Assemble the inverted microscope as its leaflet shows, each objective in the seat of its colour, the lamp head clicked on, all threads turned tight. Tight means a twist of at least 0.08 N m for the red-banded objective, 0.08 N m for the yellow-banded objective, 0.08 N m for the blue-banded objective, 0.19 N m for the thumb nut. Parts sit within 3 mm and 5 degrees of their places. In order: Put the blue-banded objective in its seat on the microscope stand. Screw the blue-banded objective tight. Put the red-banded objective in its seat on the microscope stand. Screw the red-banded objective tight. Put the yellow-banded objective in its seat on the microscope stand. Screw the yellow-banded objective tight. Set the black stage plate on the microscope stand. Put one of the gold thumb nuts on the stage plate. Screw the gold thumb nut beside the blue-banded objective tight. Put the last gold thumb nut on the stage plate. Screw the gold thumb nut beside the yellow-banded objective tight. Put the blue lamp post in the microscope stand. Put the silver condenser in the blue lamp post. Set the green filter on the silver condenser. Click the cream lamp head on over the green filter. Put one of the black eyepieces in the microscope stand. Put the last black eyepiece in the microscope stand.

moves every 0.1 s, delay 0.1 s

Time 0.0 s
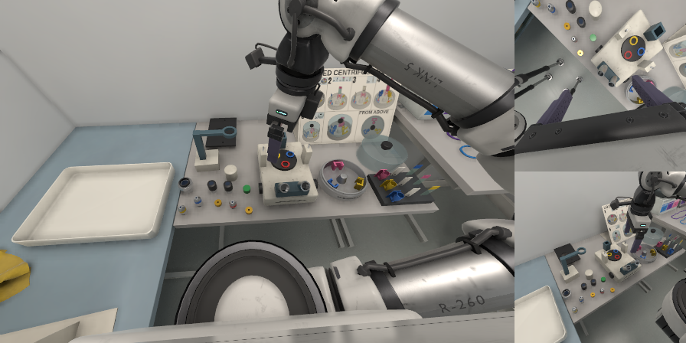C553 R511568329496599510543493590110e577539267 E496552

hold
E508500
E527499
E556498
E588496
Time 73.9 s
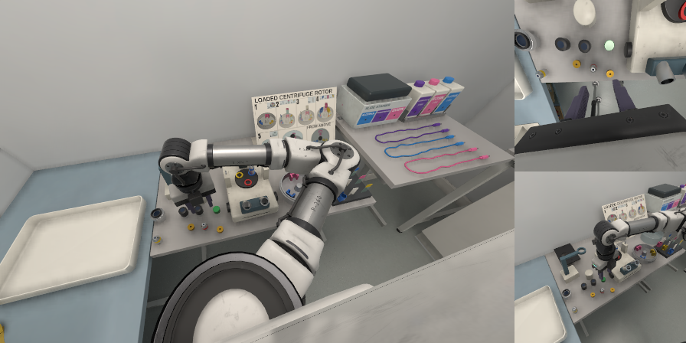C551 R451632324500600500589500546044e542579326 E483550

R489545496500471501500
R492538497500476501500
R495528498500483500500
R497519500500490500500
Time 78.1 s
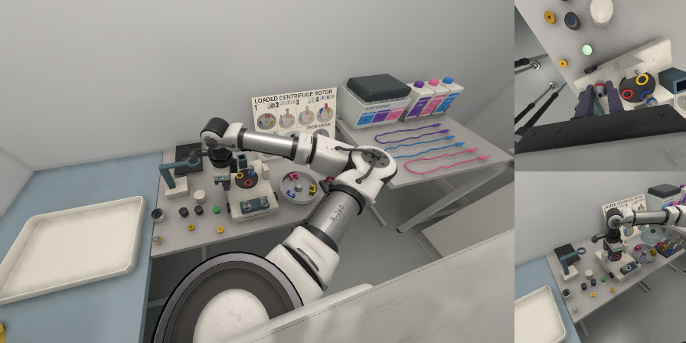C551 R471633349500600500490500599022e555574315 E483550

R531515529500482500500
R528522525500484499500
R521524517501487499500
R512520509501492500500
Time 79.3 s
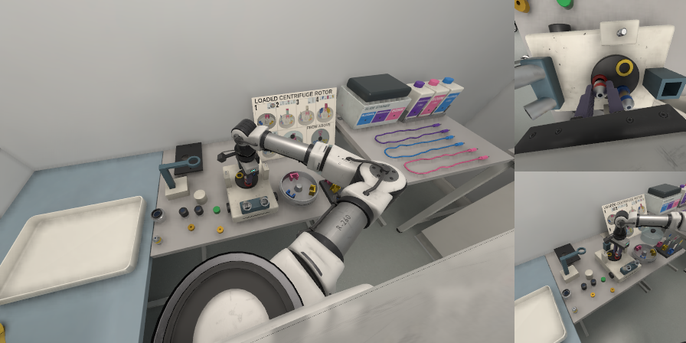C551 R487646363500600500457500590022e560580310 E483550

R501505500
R500505501
R500504500
R500503500
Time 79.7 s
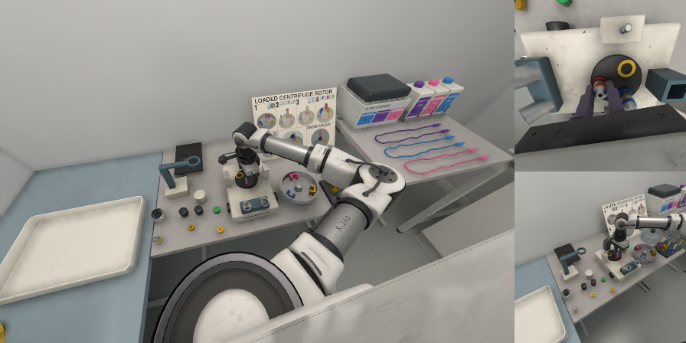C551 R487648363500600500457500590023e560581310 E483550

R500502500500504500500
R500501500500522500500e500505500
R500501500500541500500
R500501500500550500500e500509499
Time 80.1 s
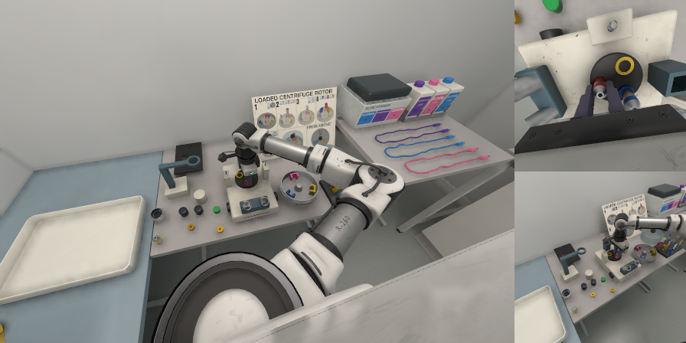C551 R487647363500600500478500598022e560581310 E483550

R500501500500552500500
R500501500500552500500
R500501500500552500500
R501501500500552500500e499510499
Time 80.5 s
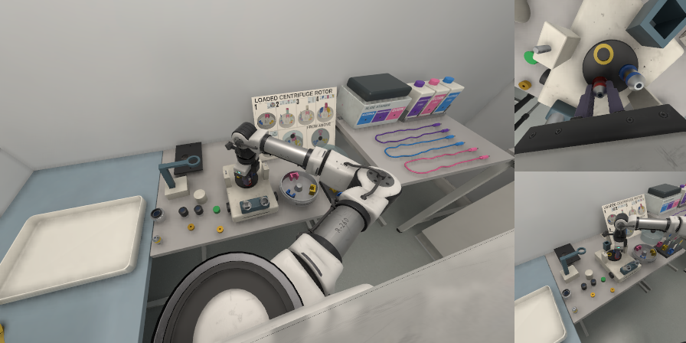C551 R487648363501600500552499585022e560584310 E483550

R501501500500552500500
R501501500500552501500
R501501500500552501500
R501501500500552500500
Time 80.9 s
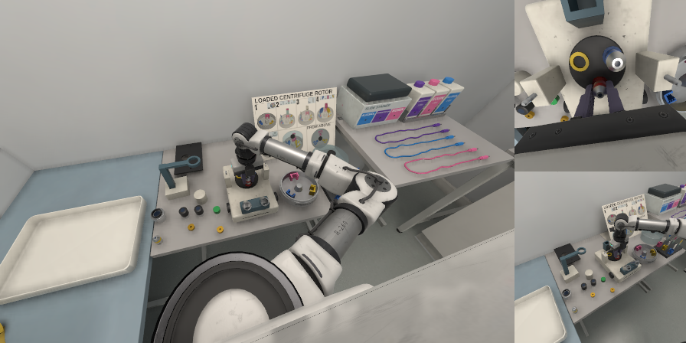C551 R487648363501600500597499524022e560588309 E483550

R501501500500552500500
R501501500500552500500e500511498
R501501500500553500500
R501501500500553500500
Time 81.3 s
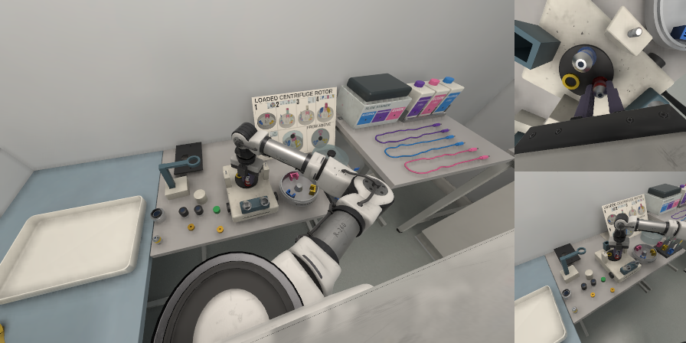C551 R487648363501600500586499449022e559590309 E483550

R501501500500552501500
R502501500500552501500e499512497
R502501500500552500500
R502501500500552500500
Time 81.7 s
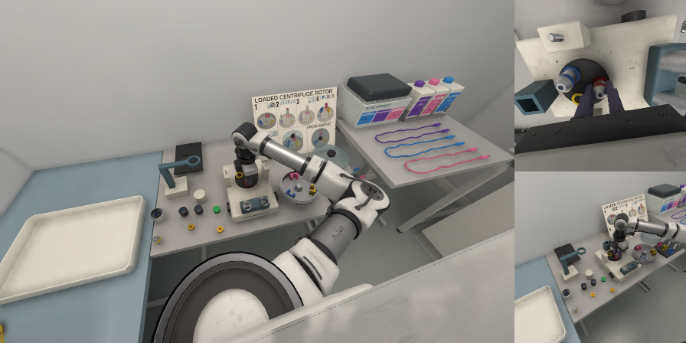C551 R487648363501600500526500403022e559595308 E483550

R502501500500549500500e498514497
R502501500500531500500
hold
hold
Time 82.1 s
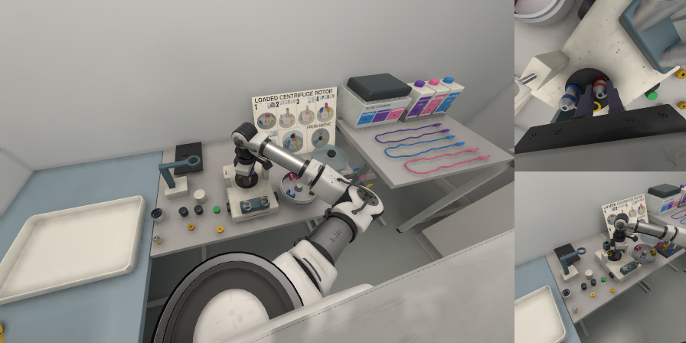C551 R487648363501600500470500404022e558599308 E483550

R502501500500500500500
R500500500
hold
hold
hold
R501500500500500500510
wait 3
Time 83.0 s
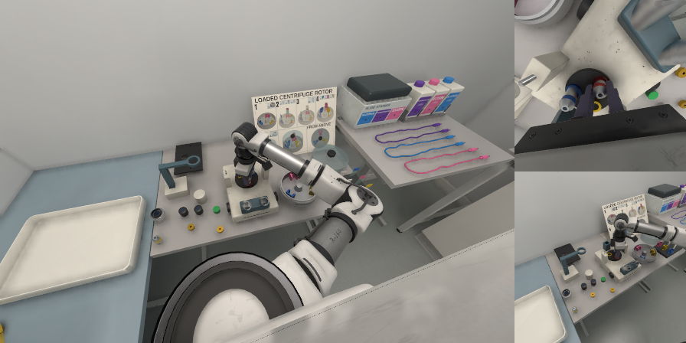C551 R487648363501600500470500405022e558599308 E483550

R500500500
hold
R499500500500498500500
R501500500500481500500
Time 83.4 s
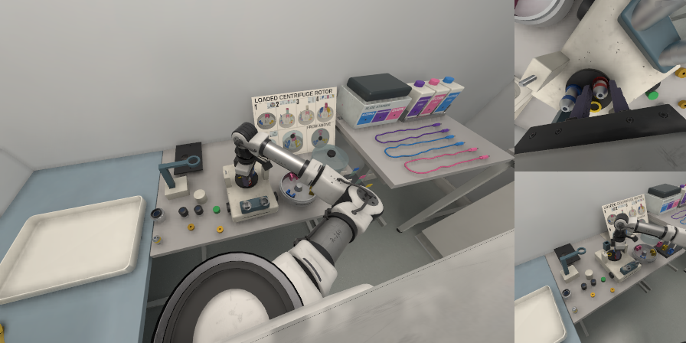C551 R487648363501600500471500404032e558599308 E483550

R502501500500460500500
R501501500500448500500
R500500500500445500500
R500499501500444500500
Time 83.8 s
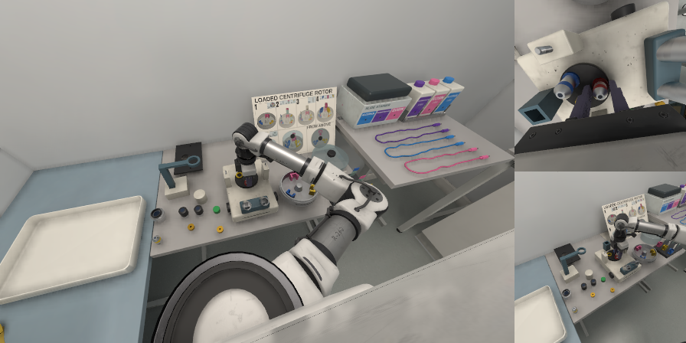C551 R487648363501600500539500408032e559595308 E483550

R500500500500444500500
R500500500500445500500
R500500500500445500500e502492500
R500500500500445500500
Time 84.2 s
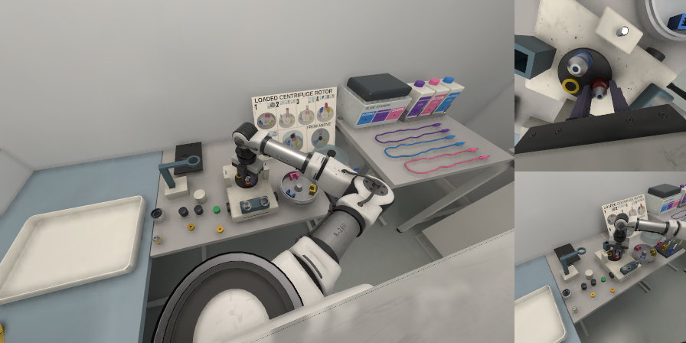C551 R487648363501600500590499457032e559591309 E483550

R500500499500444500500
R500500500500444500500
R499500500501445500500
R499500500500445500500e501496500
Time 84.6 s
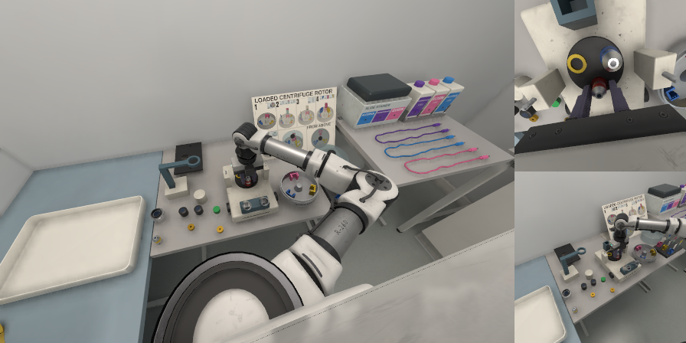C551 R487648363501600500589499546032e560586309 E483550

R500500500500445500500
R500500500500445500500
R500500500500444500500
R500500500500444500500
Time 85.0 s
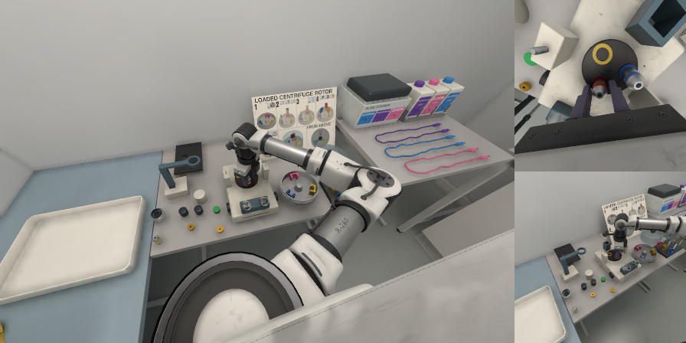C551 R487648363501600500536500593032e560584309 E483550

R500499500500445500500
R500500500500445500500e499496501
R500500500500444500500
R500500500500444500500
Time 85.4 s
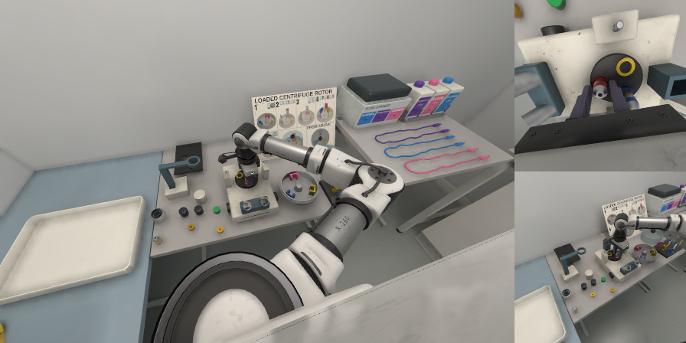C551 R487649363500600500446500584032e560581310 E483550

R500500500500445500500
R500500500500445500500e499498501
R500500500500445500500
R500500500500444500500
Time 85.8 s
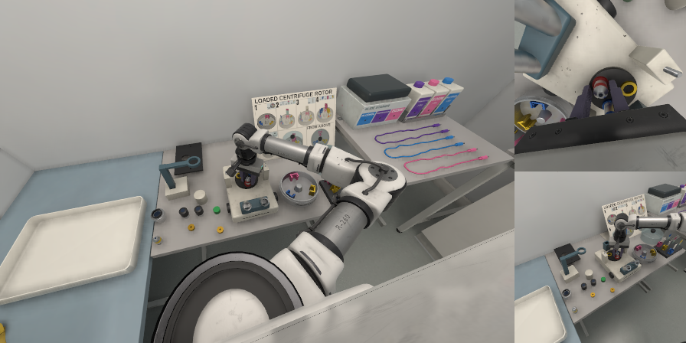C551 R487649363500600500404500528032e560580310 E483550

R500500500500444500500
R500500500500445500500
R500500500501446500500e500497500
R500500500501463500500
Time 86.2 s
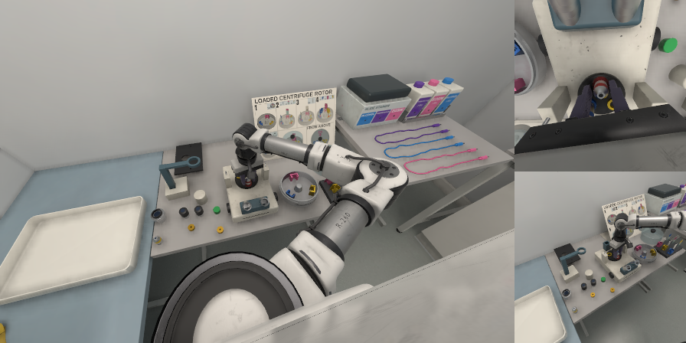C551 R487649363500600500420500440032e560577310 E483550

R500499500500485500500
R500499500
hold
R500501500500500500468
hold
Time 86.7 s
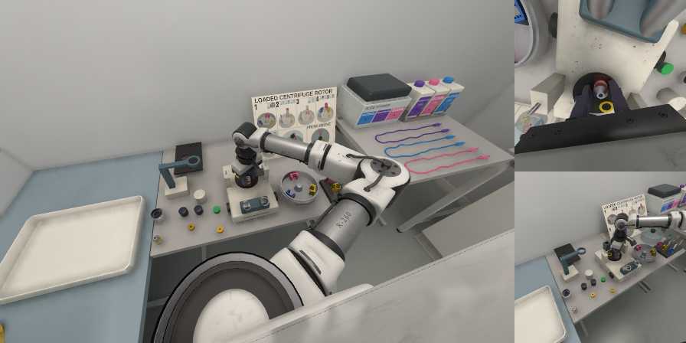C551 R487648363500600500429500430032e560576310 E483550

R500500500
hold
hold
hold
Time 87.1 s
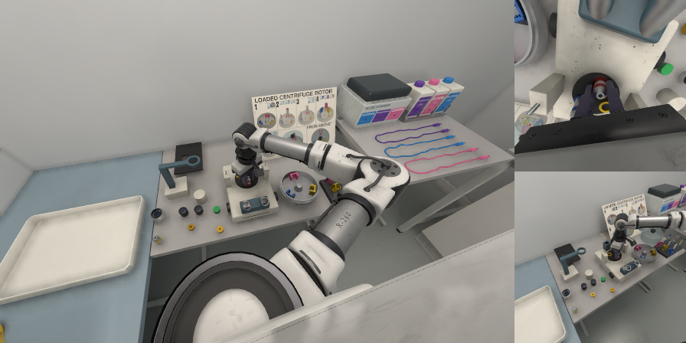C551 R487648363500600500429500429022e560576310 E483550

R500500500500502499500
R500500500500519499500
R500500500500541500500e501504499
R501500500500552500500
R501500500500555500500
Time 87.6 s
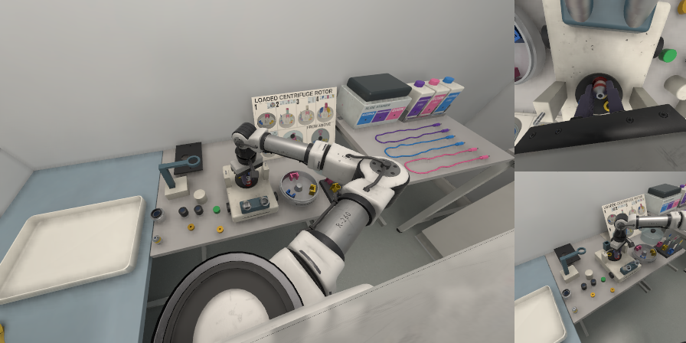C551 R487648363500600500411501454022e560577310 E483550

R501500500500556500500e499506500
R501500500500556500500
R501500500500555500500
R501500500500555500500
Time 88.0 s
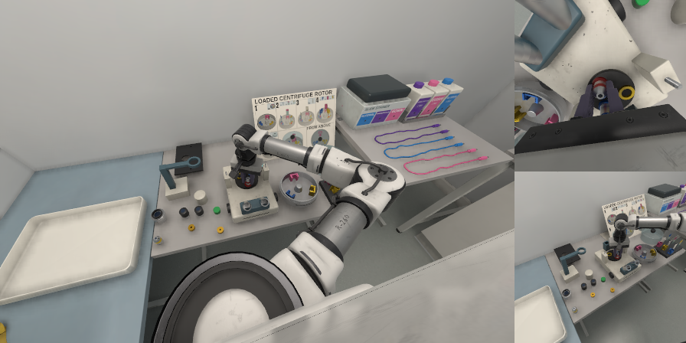C551 R487650363501600500410501543022e560581310 E483550

R501500500500556500500
R501500500500556500500
R501500500500556500500e502508498
R501500500500555501500
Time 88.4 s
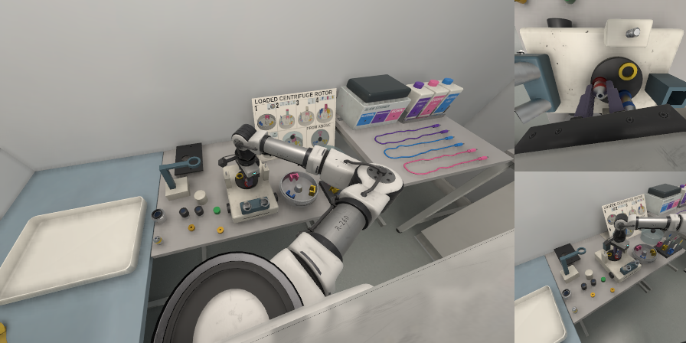C551 R487649363501600500470500596022e560583310 E483550

R501499500500555501500
R501499500500556500500
R501499500500556500500e501508498
R501499500500555500500
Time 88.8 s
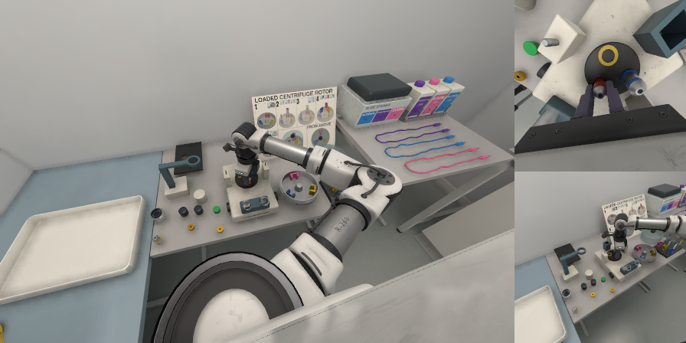C551 R487648363501600500550500586022e560584310 E483550

R502499500500555500500
R502499500500556500500e500510498
R501499500500556500500
R501499500500556500500
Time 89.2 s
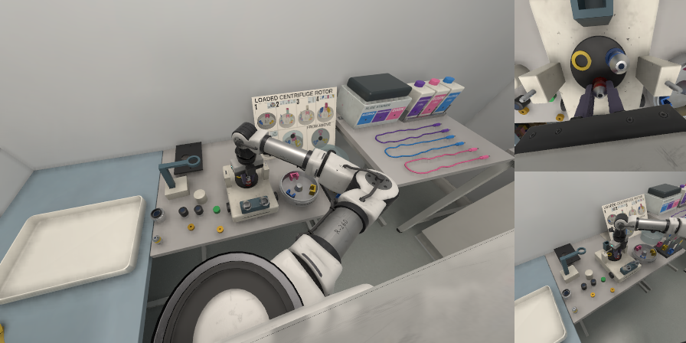C551 R487648363501600500595499531022e560587309 E483550

R501499500500556500500
R501499500500555500500
R501499500500555500500e499512498
R501499500500556500500
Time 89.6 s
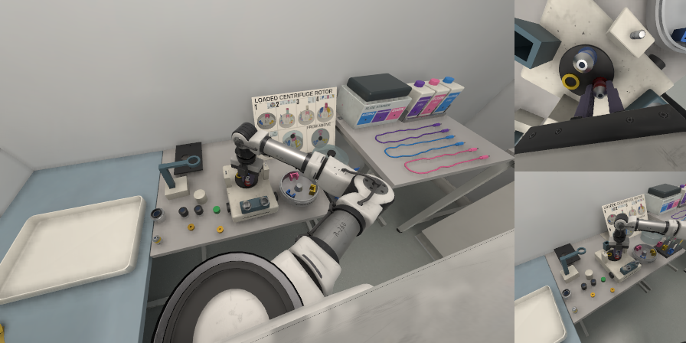C551 R487648363501600500587499451022e559590309 E483550

R501499500500556500500
R501499500501556500500
R501499500501555500500
R501499501500554500500
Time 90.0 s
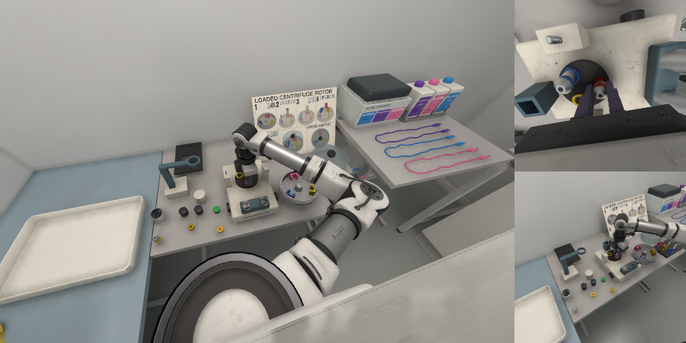C551 R487648363501600500513500401022e559596308 E483550

R501499501500537500500e499511498
R501499501501515500500
hold
hold
